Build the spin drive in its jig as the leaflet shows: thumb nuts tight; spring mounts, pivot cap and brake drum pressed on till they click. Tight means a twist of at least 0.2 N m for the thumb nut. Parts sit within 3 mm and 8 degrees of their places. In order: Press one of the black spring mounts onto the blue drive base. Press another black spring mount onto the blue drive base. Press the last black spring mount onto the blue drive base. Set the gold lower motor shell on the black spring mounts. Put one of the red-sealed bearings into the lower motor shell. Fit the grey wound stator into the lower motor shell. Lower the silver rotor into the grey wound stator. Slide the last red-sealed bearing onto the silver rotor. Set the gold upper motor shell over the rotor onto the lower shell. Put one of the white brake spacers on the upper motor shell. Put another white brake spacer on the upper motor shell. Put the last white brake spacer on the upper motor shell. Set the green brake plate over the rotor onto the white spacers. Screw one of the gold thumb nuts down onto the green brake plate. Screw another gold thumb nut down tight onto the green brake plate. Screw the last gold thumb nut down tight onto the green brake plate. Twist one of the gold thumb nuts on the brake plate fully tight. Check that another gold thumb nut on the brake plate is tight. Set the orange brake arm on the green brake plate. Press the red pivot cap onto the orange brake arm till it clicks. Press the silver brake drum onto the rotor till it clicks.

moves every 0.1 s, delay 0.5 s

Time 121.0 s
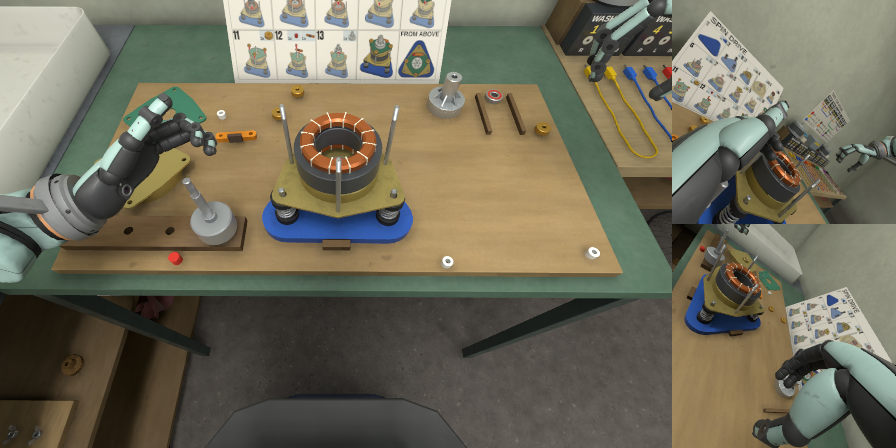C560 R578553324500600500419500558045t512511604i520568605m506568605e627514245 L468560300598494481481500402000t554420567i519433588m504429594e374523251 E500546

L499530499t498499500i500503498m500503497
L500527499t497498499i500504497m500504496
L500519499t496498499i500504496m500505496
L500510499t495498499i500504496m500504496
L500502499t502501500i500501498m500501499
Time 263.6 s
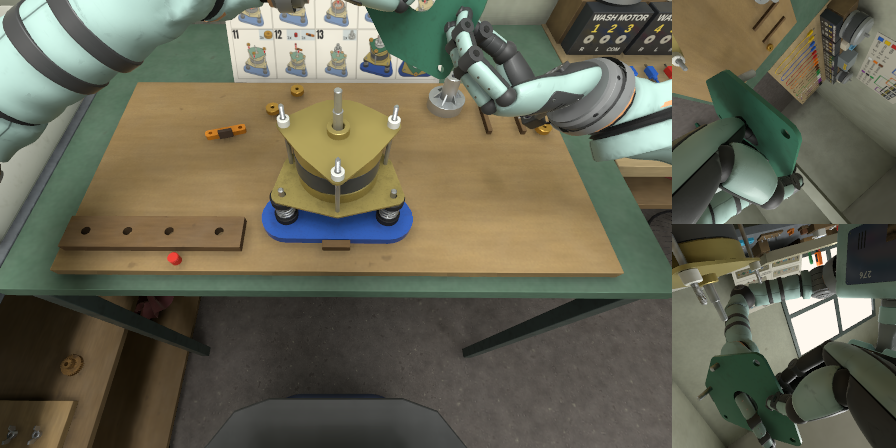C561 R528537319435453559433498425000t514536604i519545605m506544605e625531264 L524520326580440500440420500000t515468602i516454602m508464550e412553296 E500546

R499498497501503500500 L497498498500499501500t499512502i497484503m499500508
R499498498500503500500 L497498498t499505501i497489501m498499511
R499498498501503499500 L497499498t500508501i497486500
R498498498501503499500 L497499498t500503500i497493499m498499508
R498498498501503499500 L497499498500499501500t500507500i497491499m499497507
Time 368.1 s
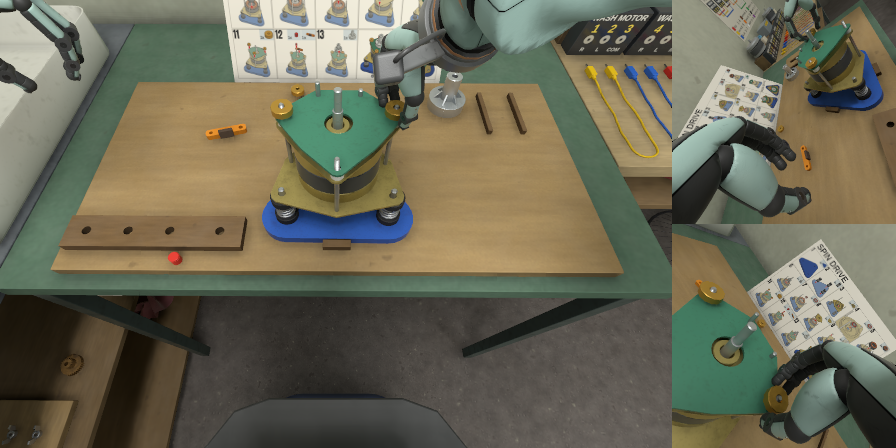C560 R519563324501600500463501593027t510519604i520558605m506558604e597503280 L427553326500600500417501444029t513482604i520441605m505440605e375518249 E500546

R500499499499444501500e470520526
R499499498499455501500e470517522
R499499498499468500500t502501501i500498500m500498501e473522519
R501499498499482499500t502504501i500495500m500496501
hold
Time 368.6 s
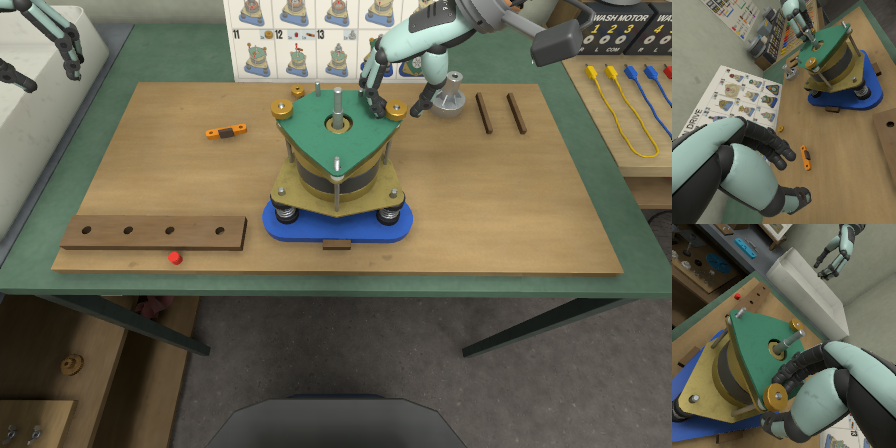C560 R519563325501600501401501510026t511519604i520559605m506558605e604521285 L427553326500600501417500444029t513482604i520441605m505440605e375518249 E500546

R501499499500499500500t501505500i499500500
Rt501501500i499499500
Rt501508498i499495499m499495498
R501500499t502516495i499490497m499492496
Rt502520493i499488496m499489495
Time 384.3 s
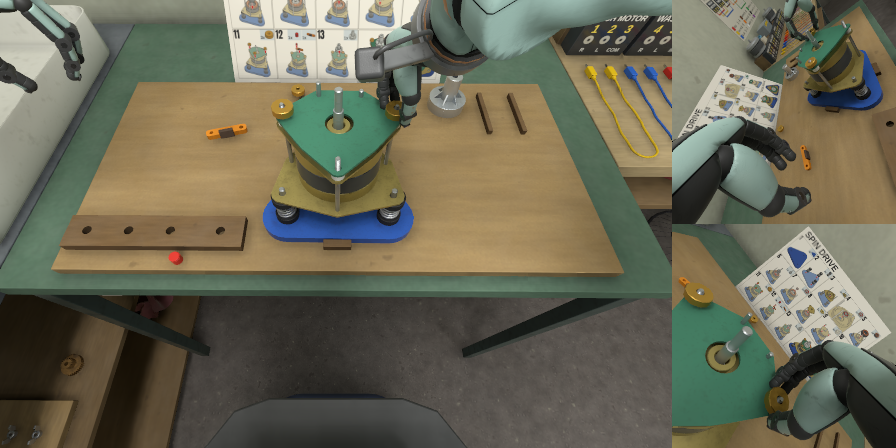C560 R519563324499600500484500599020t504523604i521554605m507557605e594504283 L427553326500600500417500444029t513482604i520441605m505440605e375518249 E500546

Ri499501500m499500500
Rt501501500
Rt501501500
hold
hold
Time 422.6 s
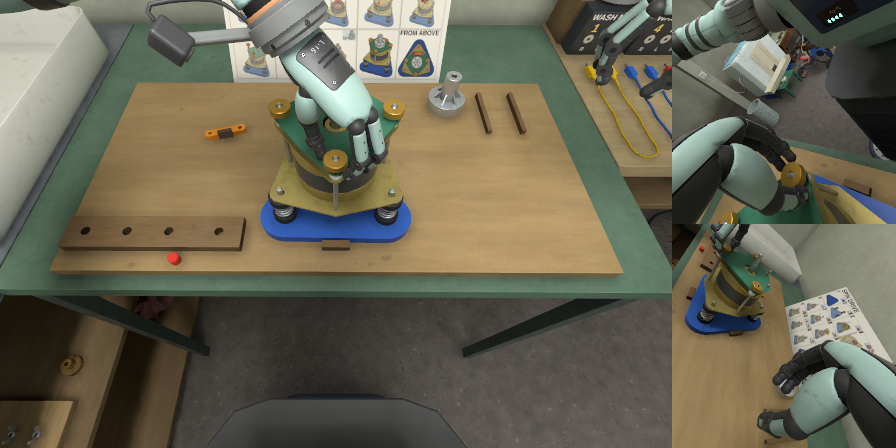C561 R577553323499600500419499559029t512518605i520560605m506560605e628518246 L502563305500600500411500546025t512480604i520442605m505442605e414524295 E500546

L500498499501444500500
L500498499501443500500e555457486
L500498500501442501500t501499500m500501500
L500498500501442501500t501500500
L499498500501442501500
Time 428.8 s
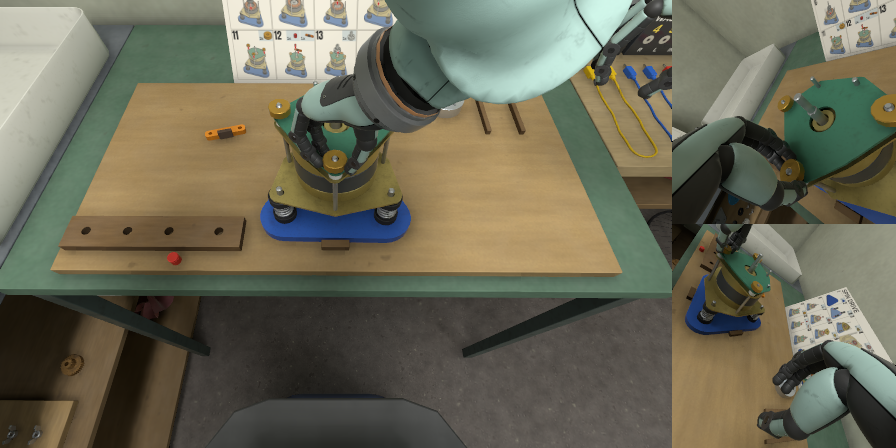C560 R577554324499600500419499559029t512518605i520560605m506560605e628518246 L502563306500600499588499453020t513475604i520442605m506442605e468478265 E500546

L499498500500541500500t501484495i498509498
L499498500500536500500t500492498i499504499m500503499
L499498499500527499500t499500500i501500500m500499500
L500498499500516499500t500501500i501499500m500498500
L500499500500506500500t500501500i501498500m500498500
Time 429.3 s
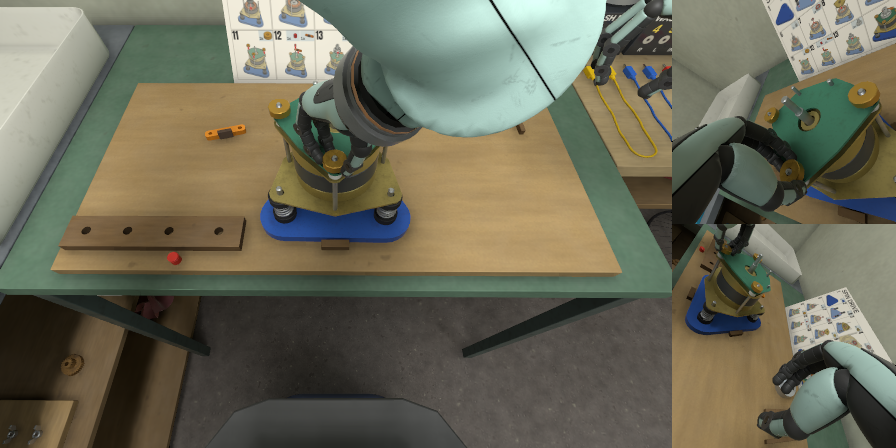C560 R577554324499600500419499559029t512518605i520560605m506560605e628518247 L501563306500600500566500425019t513475604i521443605m505443605e459477267 E500546

Lt500501500i500497500m500498500
L499499499500500500500i500498500
Lt500499499i500502500m500501500
L498498499500496500500t500501499i499500500m501500500
L497498500500489500500t500500499i499501500
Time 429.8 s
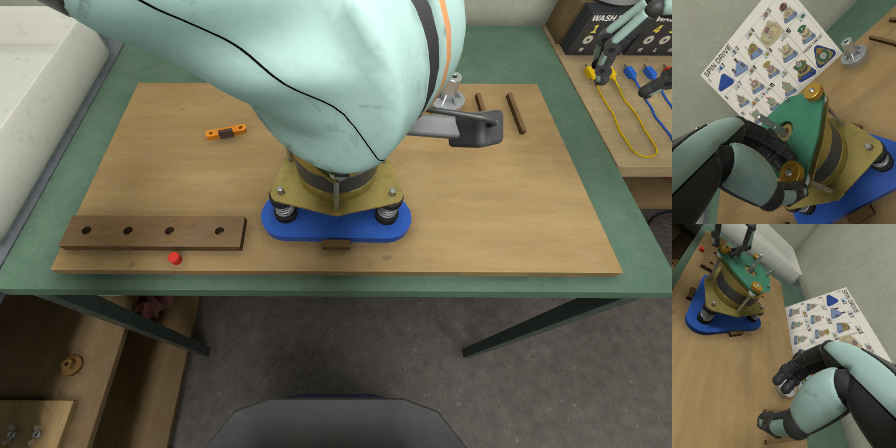C560 R577553324500600500419500559029t512518605i520560605m506560605e628518246 L502563306500600500515500401021t513477605i521443605m504442605e441480274 E500546

L498498500501489500500t499501500i499505500m501505500
Lt500501500i500505500
Li500505500m500505500
Lt500499500i500501500m500501500
Lt501487497i499506498m500505497
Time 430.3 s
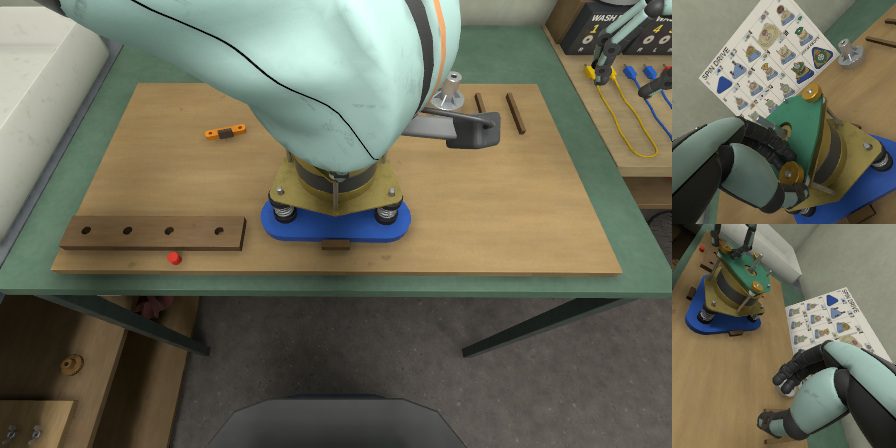C560 R577554324500600500419500559029t512518605i520560605m506560605e628518246 L502563306500600500516500401024t513478604i521442605m505441605e442480274 E500546

Lt502475492i498511496m499510495
Lt503470488i498515494m499513493
hold
L498498500499515500500i498515494m500514494
L497498500499539500500i497515495
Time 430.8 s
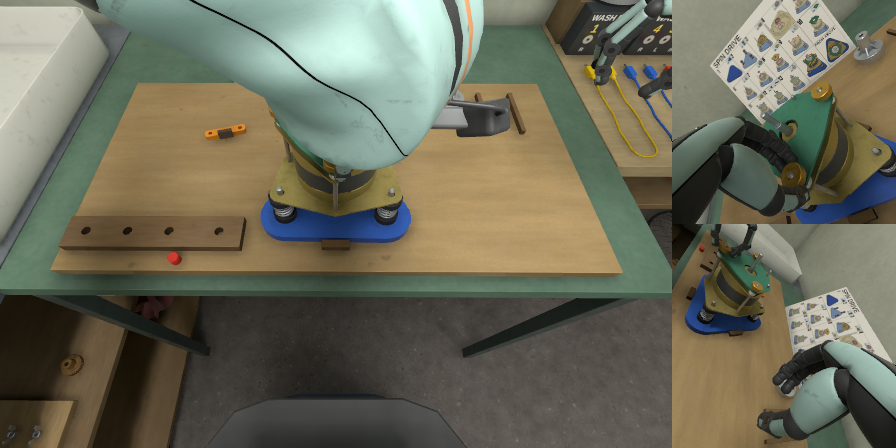C560 R577554324500600500419500559029t512518605i520560605m506560605e628518246 L501563306500600500525500403022t513480604i520445606m506445606e445479273 E500546

L496499500500553499500i497514495
L497499501500557499500t504472488
L497499501500557500500
L498499501500557500500
L499498501501543499500t499485496i498508498m499506498
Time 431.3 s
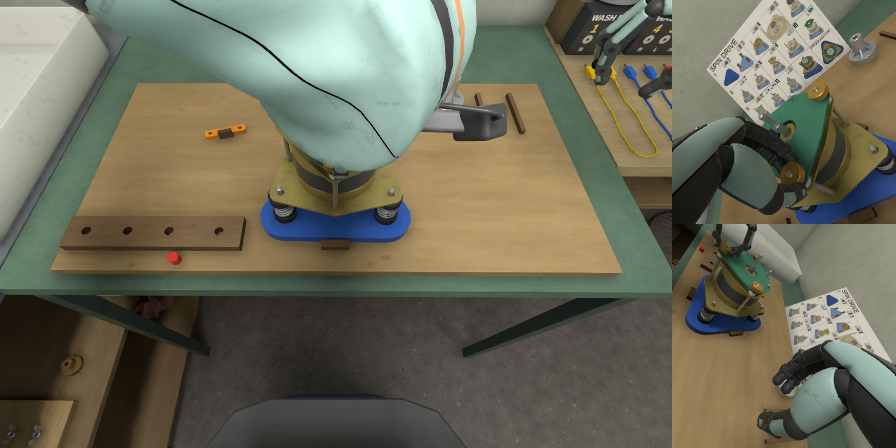C560 R577554324499600500419499559029t512518605i520560605m506560605e628518246 L501563306500600500516500401017t512476604i521447605m505446604e441480274 E500546

L499498501501520498500t498500500i500501500m500500501
Lt498501500i500499500m500499500
Lt498501500m500498500
Lt498501499i500499499m500497499
Lt499502500i500498500m500497500
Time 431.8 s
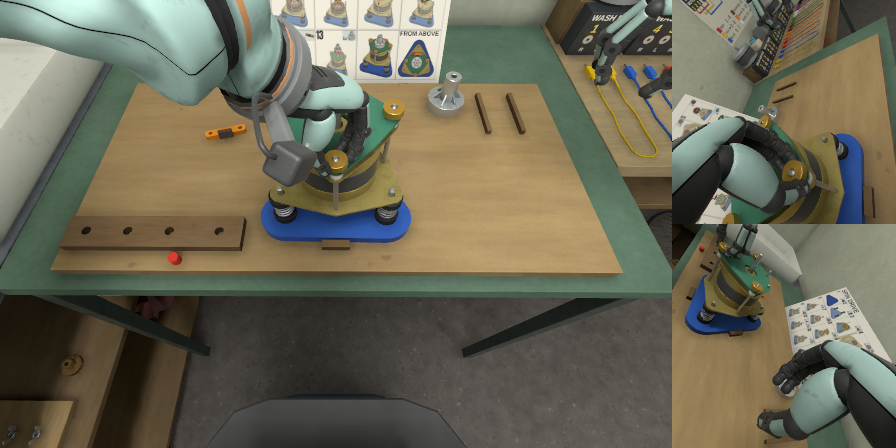C560 R577553324499600500419499559029t512518605i520560605m506560605e628518246 L501563306499600500422499437017t516476604i521446605m506447604e411501284 E500546

Lt499504500i500496500m500497500
Lt499503500
Li499498500m500498500
Lt499500500m500498500
Lt499499500
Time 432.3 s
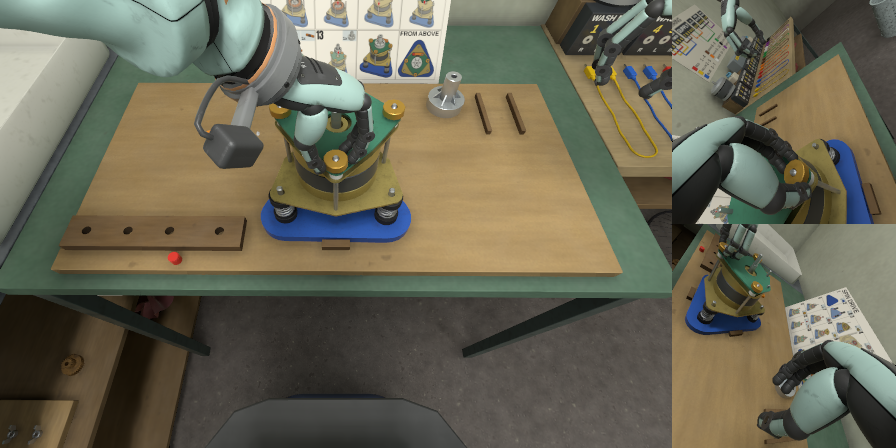C560 R577554324499600500419499559029t512518605i520560605m506560605e628518246 L501563307500600501412501452022t516479604i522444605m506445605e408505285 E500546

Lt499499500
Lt499499500
L499499498499494500500
L500499496499482500500
L501499496500480500500t499496500i499505500m500504500
L501499497501489500500
Lt500496500i500505500
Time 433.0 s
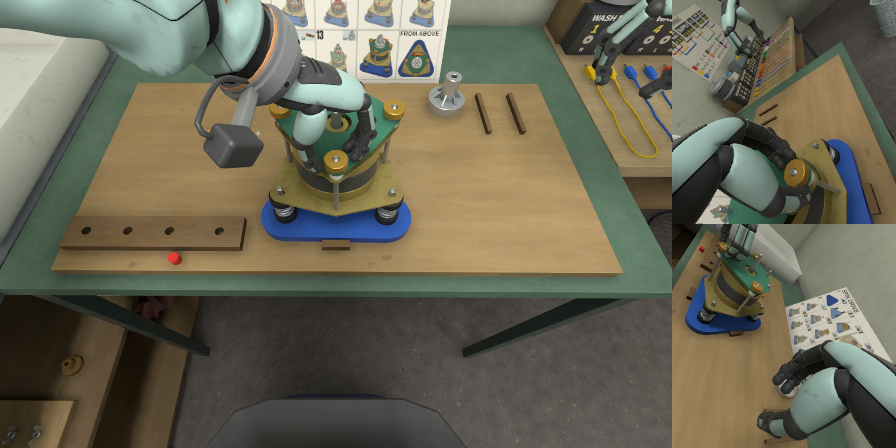C560 R577553324499600500419499559029t512518605i520560605m506560605e628518246 L501563307500600500412501452029t514482604i521440605m506441605e408505285 E500546

Lt500501500i500505500m500504500
Li500503500m500504500
Lt501500500i500501500m499500500
Lt501488497i499506498m499504498
Lt502476493i498511496m499509496
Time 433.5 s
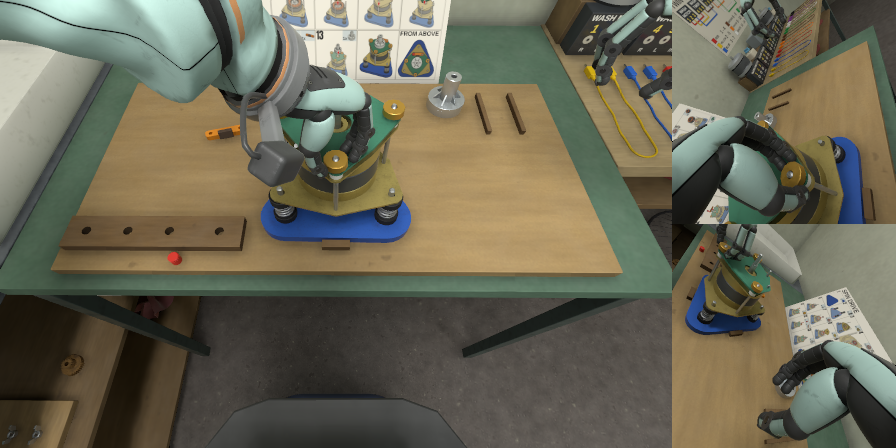C560 R577553324499600500419499559029t512518605i520560605m506560605e628518246 L501563306500600500425500434024t513480604i520443605m506443605e412500284 E500546

L498498499t503469488i497516494m499513494
hold
L499499500499512501500i497517494m500514494
L498499500499535501500
L498499501500551500500
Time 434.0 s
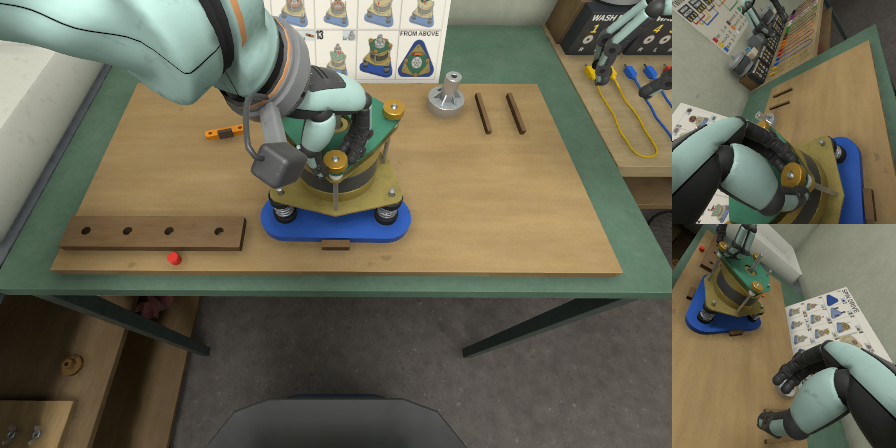C560 R577554324499600500419499559029t512518605i520560605m506560605e628518246 L501563306500600500425500434021t513479604i520446606m505445605e412500283 E500546

L499499502500556499500m499513494
L500499502499557499500
L500499500499558499500t497472488i498518493m499511495
L500499499499548499500t496484495i500511497m500505498
L500498499500525499500t497499500i500502500m501500500
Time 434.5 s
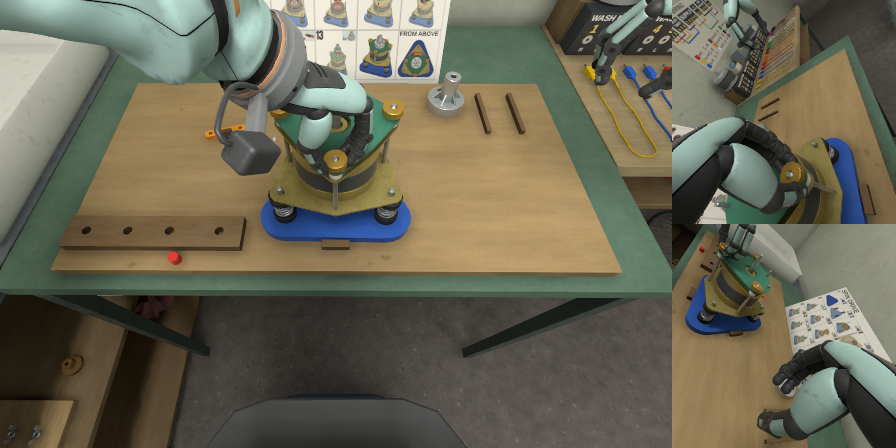C560 R577554324499600500419499559029t512518605i520560605m506560605e628518246 L501564306499600499411498454018t513477604i519446606m505447604e409505285 E500546

Lt497502500i500499500m501498500
Lt496502500m501497500
Lt496502500i500499499m501497500
L499499499t498502500i500498499m500497500
Lt497504500i500495499m500494500
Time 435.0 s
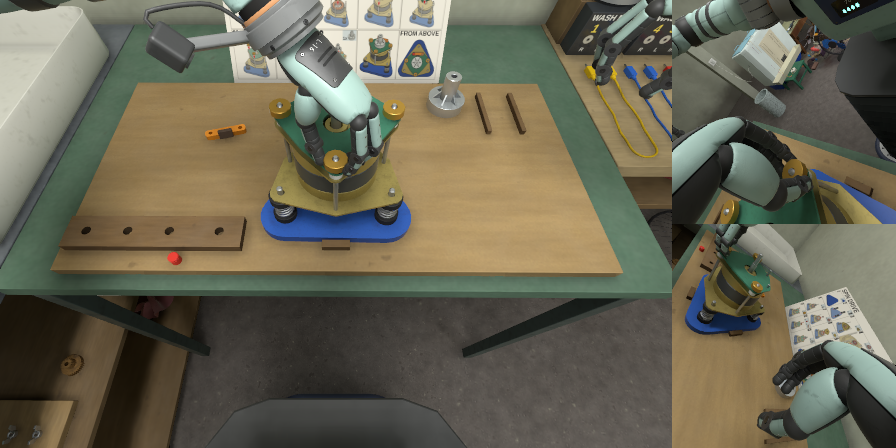C560 R577554324500600500419500559029t512518605i520560605m506560605e628518246 L502563306500600499414500551016t521475604i519445606m504449604e415525296 E500546

Lt496503500i501497500m500494501
Lt496502500m500496501
Lt497500500
Li500501500
hold
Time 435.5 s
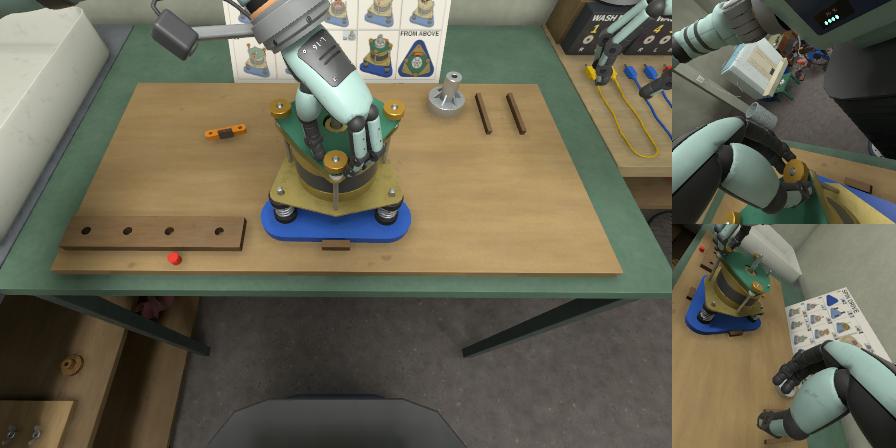C560 R577553324500600500419499559029t512518605i520560605m506560605e628518246 L502563307500600500418500557023t518479604i519442606m505445604e416525297 E500546

Lt499500500
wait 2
L498498498500489500500e493495496
L497498497500477500500
L497498497501465500500
L498499498501455500500
L499498498500450500500e488463479
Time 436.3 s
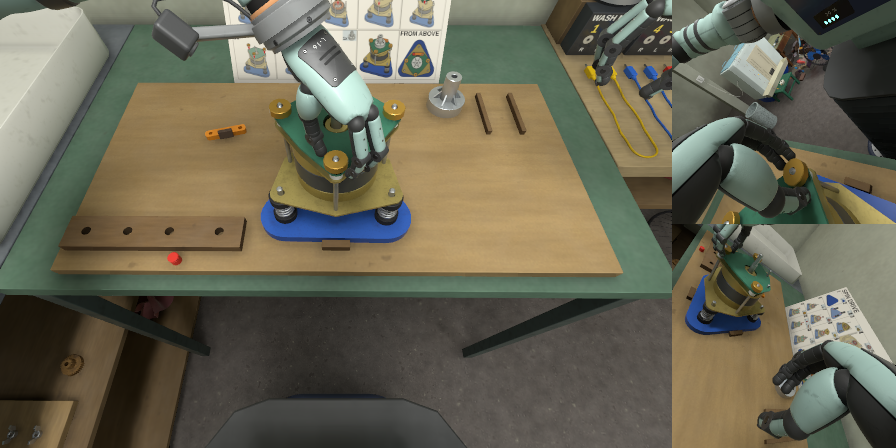C560 R577553324499600500419499559029t512518605i520560605m506560605e628518246 L502563307500600500418500557029t513482604i520440606m505440605e416525297 E500546

L500498498500449499500
L500498498501449499500
L500498498501450500500
L499498499501450500500
L499498500501449500500
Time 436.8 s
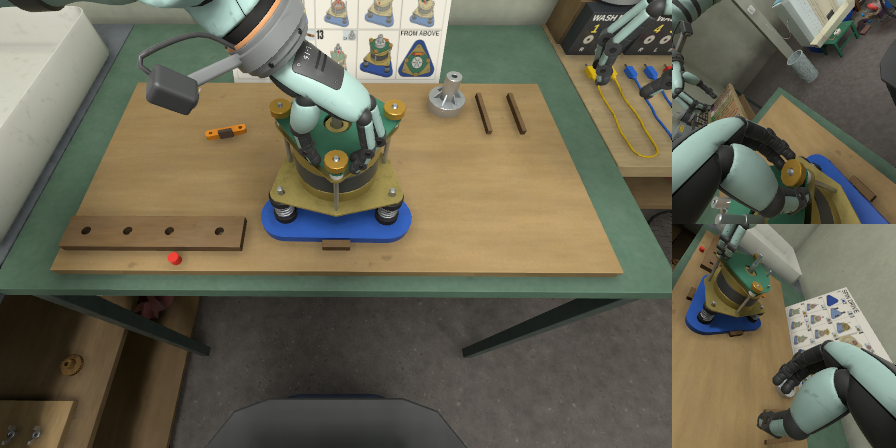C560 R577553324500600500419500559029t512518605i520560605m506560605e629518246 L501564306499600500400499499029t513482604i520440606m505440605e409518291 E500546

L500498500501449500500
L500498499501449500500
L499498499501449501500e559474484
L499498499501451502500e556483486
L499498499501460501500
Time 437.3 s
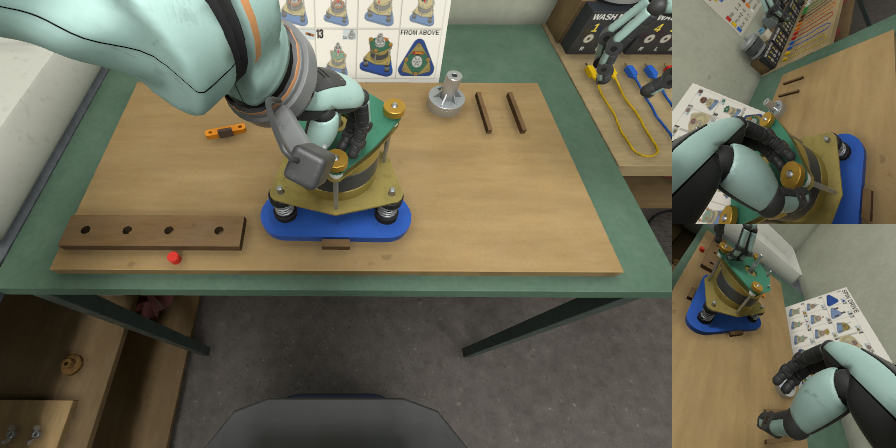C561 R577553324500600500419500559029t512518605i520560605m506560605e628518246 L501563306500600499444499417029t513482604i520440606m505440605e416495281 E500546

L499499499501471501500
L498499499500485501500
Lt500498500i500503500m500502500
Lt500496500i500506500m500504500
Lm500504500
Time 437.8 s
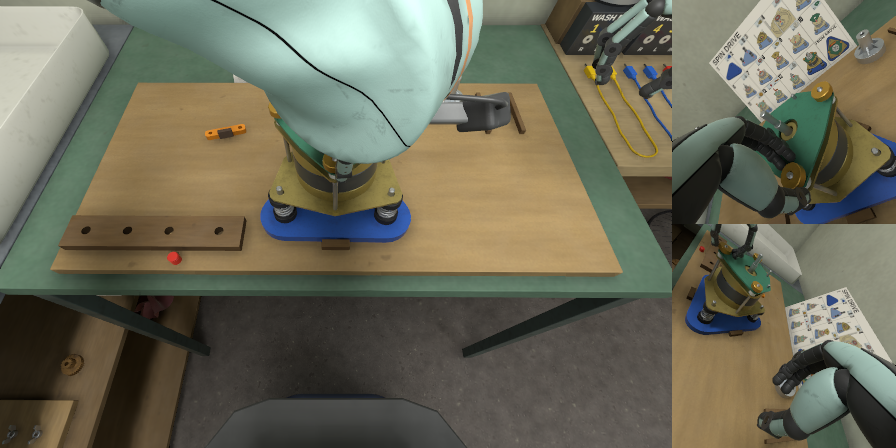C560 R577553324499600500419499559029t512518605i520560605m506560605e628518246 L501563306500600500533499406029t513482604i520440606m505440605e444479273 E500546

Lt500501500i500506500m500504500
Li500506500m500504500
Li500501499m500504500
L499498498500499500500i500502499m501500500
Lt501488498i499508498m500504498
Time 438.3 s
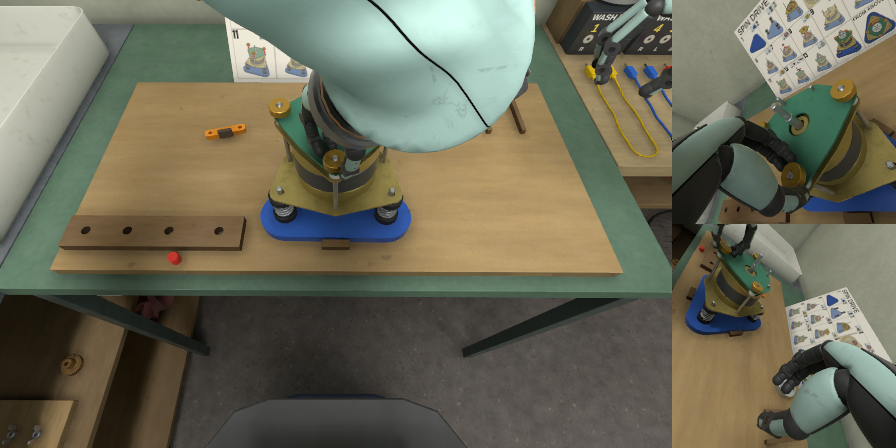C560 R577553324500600500419500559029t512518605i520560605m506560605e628518246 L501563306500600500551500414024t513480604i520444606m505442605e453478270 E500546

Lt502477494i498513496m500509496
Lt501482495i498512496m499508496
L499499499500504500500t502482495i498512496m499509497
L498499499500525500500t503481494i498513496m499509496
L497499499500547500500
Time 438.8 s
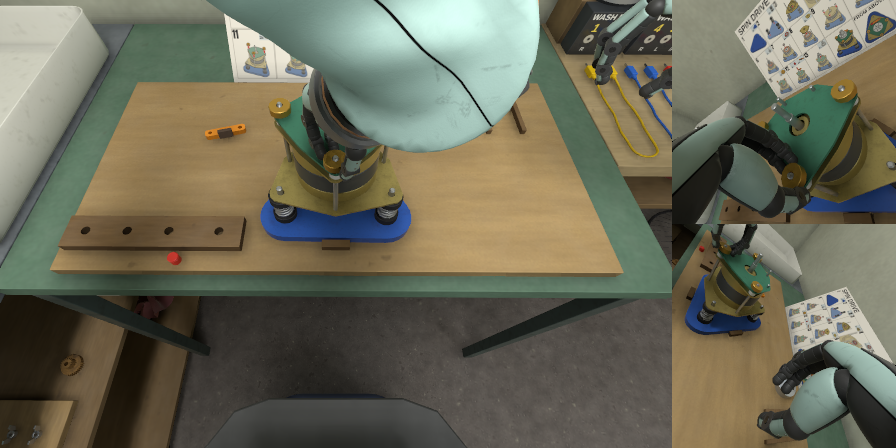C561 R577553324500600500419500559029t512518605i520560605m506560605e628518246 L501563306500600500552500414023t513481604i520446605m505445605e453477270 E500546

L496499499500556499500t501480493i497513495m500509496
L497499500499557499500t498478492i497515494m501509496
L498499500499558500500t497475490i496517493m501510496
L498498501500554499500t497480493i497514495m500507497
L498498501501533499500t498493498i499505499m499503499
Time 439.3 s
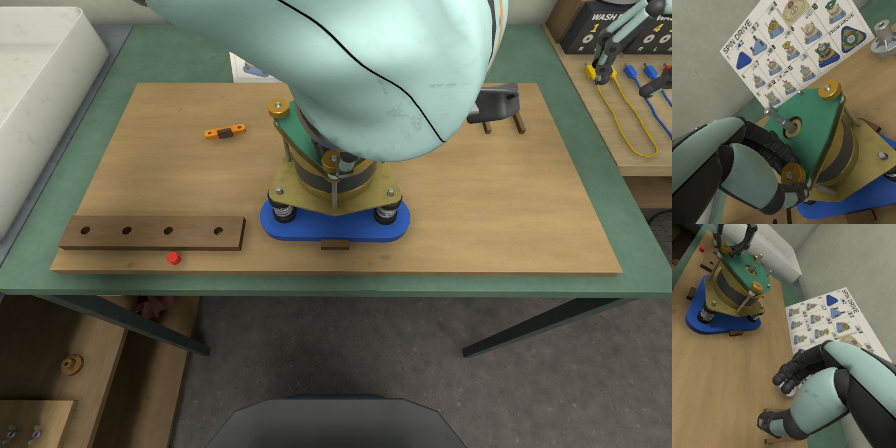C560 R577553324499600500419499559029t512518605i520560605m506560605e628518246 L501563306499600500527500404017t515477604i521447606m504447604e448478272 E500546

L498498500501512499500t499501500i501500500m499499500
Lt497502500i501499500m500497500
Lt497502500i500499499m500496500
Lt497502500i500498500m500496500
Lt498503500i500497500m500496501
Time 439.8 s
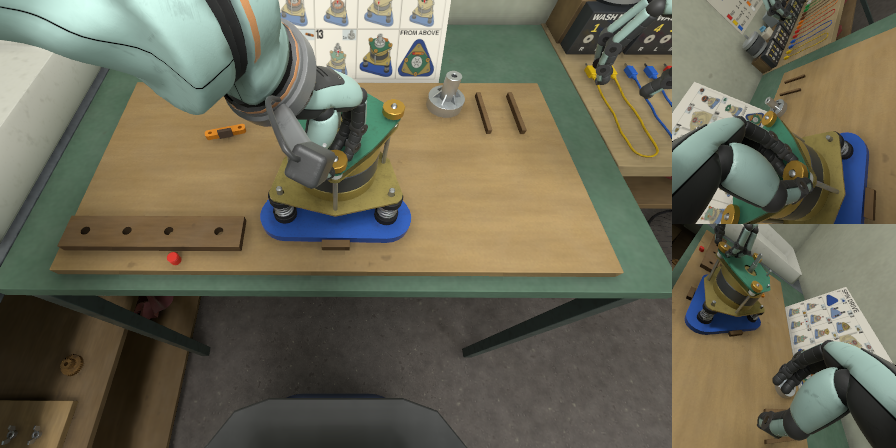C561 R577553324499600500419499559029t512518605i520560605m506560605e628518246 L501563306499600500433499426016t521477604i520446606m505450604e415497283 E500546

Lt498503500i500497500m500497500
Li500497499m500497500
Lt497500500i499497499m501497500
Lt496499501i499498500
Li499500500m501498501
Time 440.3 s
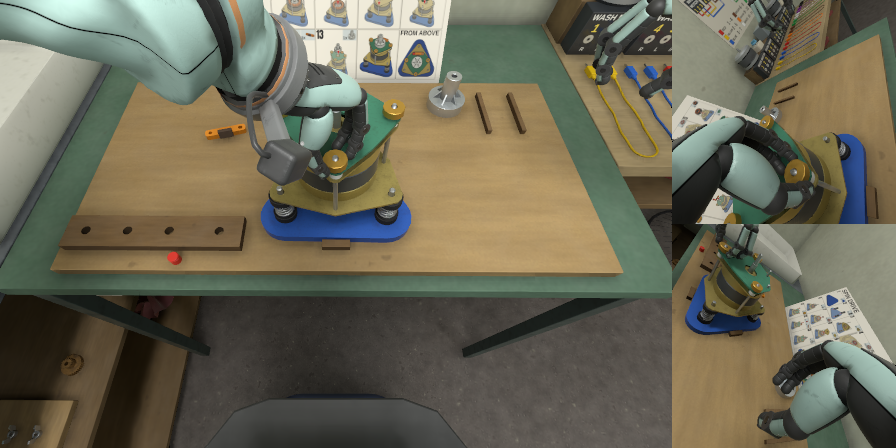C560 R577553324500600500419500559029t512518605i520560605m506560605e628518246 L501563307500600500429500430024t519480604i521443606m504445604e412500283 E500546

Lt497499500
Li500501500
Lt499500500
L499499499500499500500
L500499498500495500500
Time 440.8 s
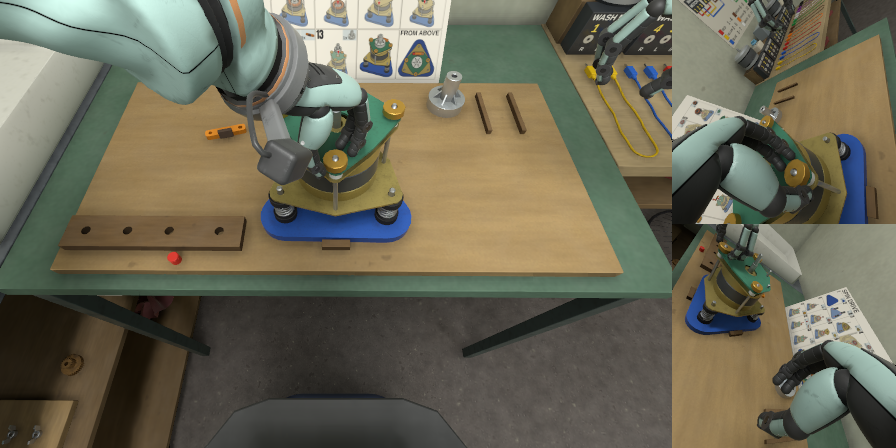C560 R577553324499600500419499559029t512518605i520560605m506560605e628518246 L501563307500600500429500430029t515482604i520439605m505441604e412500283 E500546

L502499497499491500500t500497500i500503500m500503500
L501499497500493500500t500494500i500506500m500505500
hold
Lt500500499i500506500m500505500
Lt500501500m500505500
Li500501500m500503500
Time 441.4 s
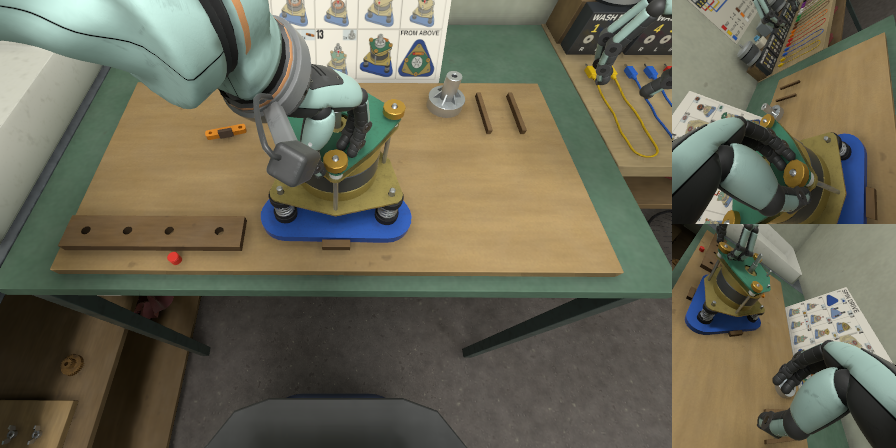C560 R577553324500600500419500559029t512518605i520560605m506560605e628518246 L501563306500600500433500426029t513482605i520440605m505440605e413499283 E500546

Lt501486497i499506498m500504498
Lt503474492i498511496m500508496
L499498498500504499500t504467486i498515494m500512493
L499499499499523500500t504469487
L498499500499544500500t504469487i497516494m499514494
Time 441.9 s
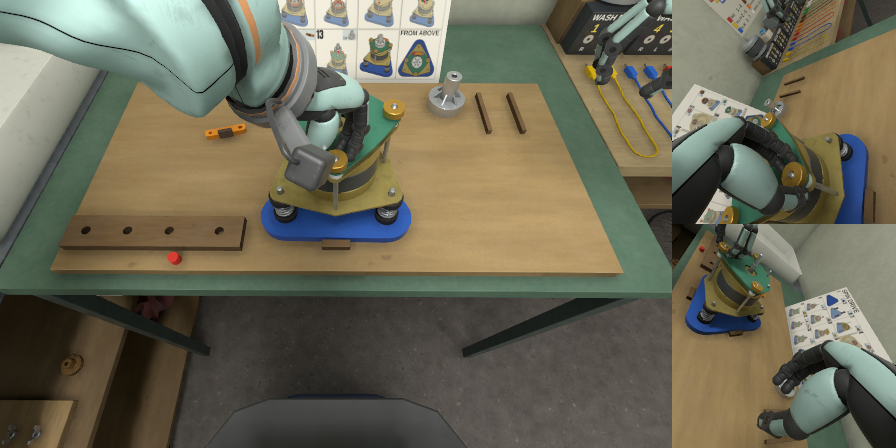C560 R577553324500600500419500559029t512518605i520560605m506560605e628518246 L501563306500600500436500423022t512481605i520446606m505446606e415498283 E500546

L499498501500553500500
L500498502500555499500i497517494
L501499501500557499500t496471487i497519493m500510495
L501499499500557499500t494475490i498516494m500507496
L501498498500539499500t495490498i499508498m500502499
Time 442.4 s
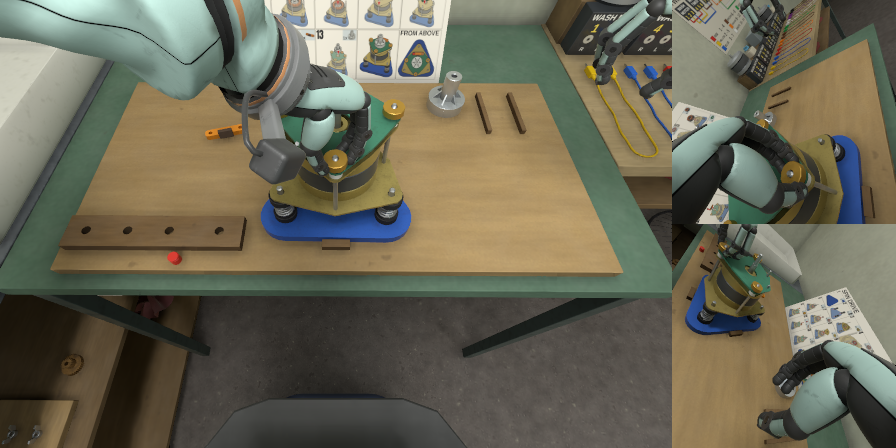C560 R577553324499600500419499559029t512518605i520560605m506560605e628518246 L501563306499600499419499441017t514476604i521447605m506447604e412501284 E500546

L500498498500516499500t494503501i500501500m500497501
Lt494505501i500499500m500495502
Lt492505501m500494501
Lt495503500i500499499m500496500
Lt496504500i500496499m500494500
